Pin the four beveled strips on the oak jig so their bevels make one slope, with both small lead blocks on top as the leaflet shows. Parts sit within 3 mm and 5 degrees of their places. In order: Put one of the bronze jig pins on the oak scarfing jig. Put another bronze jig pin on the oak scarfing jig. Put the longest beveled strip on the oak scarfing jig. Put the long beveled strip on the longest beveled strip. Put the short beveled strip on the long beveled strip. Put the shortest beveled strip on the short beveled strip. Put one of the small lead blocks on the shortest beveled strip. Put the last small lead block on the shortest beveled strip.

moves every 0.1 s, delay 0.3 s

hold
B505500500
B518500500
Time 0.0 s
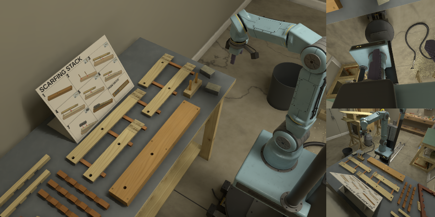C551 R575736504500600500556500583072e626671440

B532500500
B538500500
B535500499
B520500499
hold
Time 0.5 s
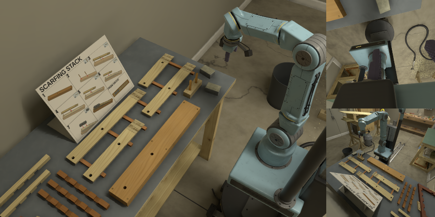C551 R566736510500600500556500583072e616671447

hold
hold
hold
hold
hold
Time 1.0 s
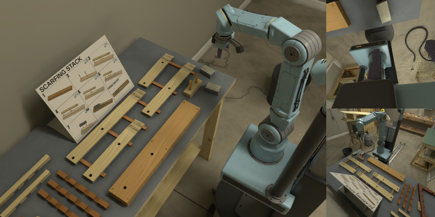C551 R562736513500600500556500583072e612671449

hold
R500496500e500496500
R500489500e500489500
R500481500e500482500
R500476500e500479500
R500474500e500479499
R500477500e500479500
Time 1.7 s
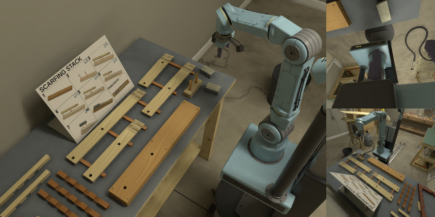C551 R562731513500600500556500583072e612667449

R500479500e500479500
R500481500e500479500
R500479500e500479500
R500479500e500479500
R500480500e500480500
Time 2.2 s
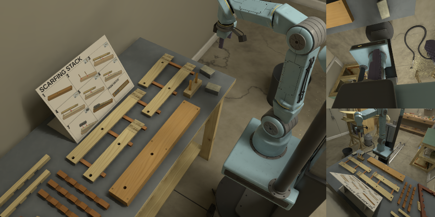C551 R562720513500600500556500583072e612656449

R500484500e500480500
R500490500e499483501
hold
hold
hold
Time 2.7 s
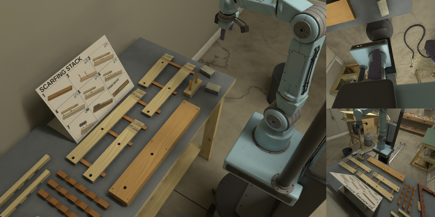C551 R562709513500600500556500583072e612645449

hold
R500499500
R499502500500499500460
R496507500500498500460
R490516500500497500460
R484527499500494500468
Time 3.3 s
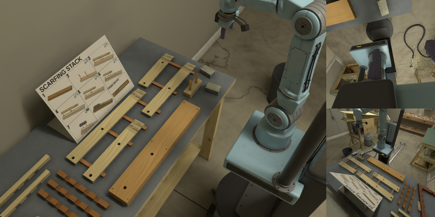C551 R562709513500600500556500583072e612645450

R478536499500492500500
R475541499500491500500
R474545499500490500500
R474546498500490500500
R475546498501490501500
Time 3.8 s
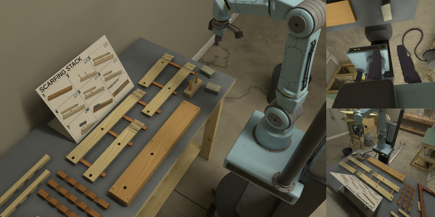C551 R552725513500600499546500589028e605646456

R475547499501490501500
R476546499500491500500
R477547499500491500500
R481543499501493501500
R487535499501495501500
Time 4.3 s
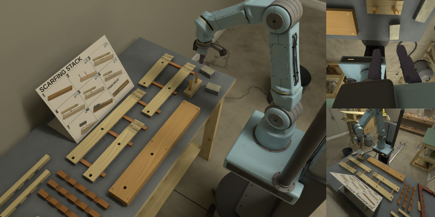C551 R540748512500600500530500596028e589652468

R493526500
R497517500500499500500
R500510500
R500505500
R500503501
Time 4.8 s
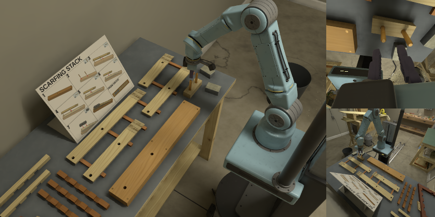C551 R532769512500600500520500598028e578659476

hold
hold
hold
R500503500
R500506500
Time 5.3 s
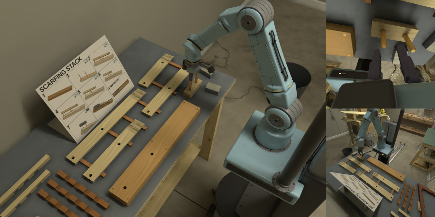C551 R532770512500600500520500598028e577659477

R500510500
R500514500
R500516500
R500517500
R500513500
R500509500
